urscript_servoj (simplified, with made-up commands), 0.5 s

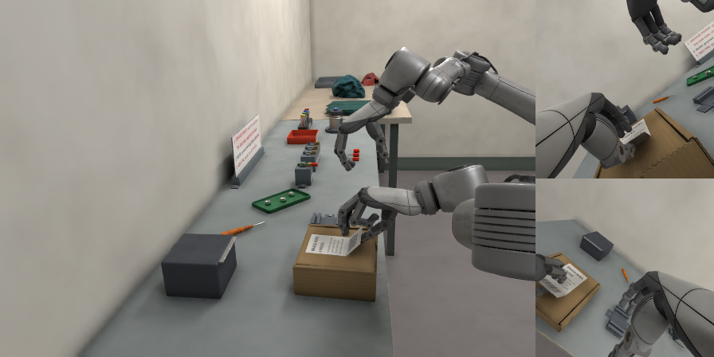R joints 105 62 -76 115 82 -79 73, 640 -121 191, -5 0 -100, 99 9 -5, 62, tips 9 -6 133, 25 77 135, 5 69 133, -11 78 131. L joints 96 50 -97 132 20 -90 115, 639 49 95, 54 0 -84, -84 -1 -54, 19, tips 16 -33 133, 25 -68 135, 6 -67 135, -11 -44 65. Torso joints 553. Base. Camera 577 870 509, 27 -91 -33, -96 -26 -7
right: servoj([1.8243, 1.0802, -1.3344, 2.0057, 1.4316, -1.3733, 1.2753])
right: rq_move(101)
right: set_thumb([0.009, -0.006, 0.133])
right: set_index([0.025, 0.077, 0.135])
right: set_middle([0.005, 0.069, 0.133])
right: set_ring([-0.011, 0.078, 0.131])
left: servoj([1.6808, 0.8736, -1.7009, 2.2955, 0.3566, -1.5757, 2.0129])
left: rq_move(208)
left: set_thumb([0.016, -0.033, 0.133])
left: set_index([0.025, -0.068, 0.135])
left: set_middle([0.006, -0.067, 0.135])
left: set_ring([-0.011, -0.044, 0.065])
set_torso([0.553])
set_base([0.000, 0.000, 0.0000])

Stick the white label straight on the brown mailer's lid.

right: servoj([1.8261, 1.0806, -1.3334, 2.0052, 1.4336, -1.3747, 1.2746])
right: rq_move(103)
right: set_thumb([0.010, -0.005, 0.133])
left: servoj([1.7509, 0.9093, -1.5902, 2.1934, 0.8382, -1.3829, 1.8331])
left: rq_move(146)
left: set_thumb([0.013, -0.015, 0.133])
left: set_index([0.025, -0.075, 0.136])
left: set_middle([0.006, -0.076, 0.136])
left: set_ring([-0.011, -0.044, 0.071])
set_torso([0.552])
set_base([0.000, 0.000, 0.0001])
